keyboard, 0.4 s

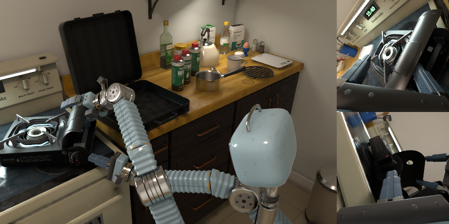R -269 706 906, -93 -21 30, 25 -96 10, 0. L -340 578 1015, -82 47 32, 56 74 36, 94. Camera 1666, 0 49 87, 100 0 0

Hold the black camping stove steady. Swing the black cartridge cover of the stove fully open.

L> a33 r22 s6 e2 j3
